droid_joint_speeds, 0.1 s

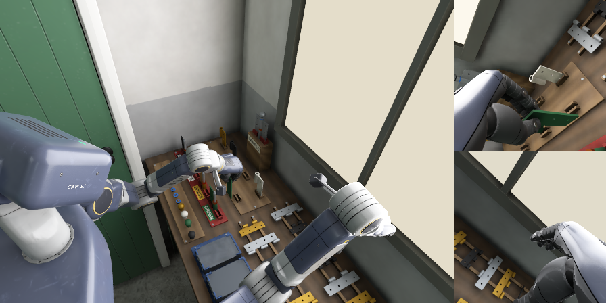R joints -10 68 15 87 -15 -115 -11, 582 -199 1170, 0 0 -100, 100 0 0, 96, tips 15 -12 123, 21 106 124, 4 106 125, -13 107 122, -28 104 102. L joints 39 44 -54 112 12 -99 10, 516 231 1025, 10 33 -94, -99 16 -5, 0, tips 14 -39 124, 23 -52 125, 6 -53 125, -10 -42 56, -22 -42 51. Torso joints 620. Base. Camera 134 -327 1749, 42 63 -66, 83 -55 0

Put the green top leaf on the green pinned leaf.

[0.00, -0.02, 0.00, 0.01, 0.00, 0.02, 0.00, 0.00, 0.000, 0.000, 0.000, 0.000, 0.000, 0.000, 0.000, 0.000, 0.000, 0.000, 0.000, 0.000, 0.000, 0.000, 0.000, 0.24, -0.37, -0.25, 0.61, -0.22, -0.28, 0.00, 1.00, 0.000, 0.000, 0.000, 0.000, 0.000, 0.000, 0.000, 0.000, 0.000, 0.000, 0.000, 0.000, 0.000, 0.000, 0.000, 0.008, 0.000, 0.000, 0.00]
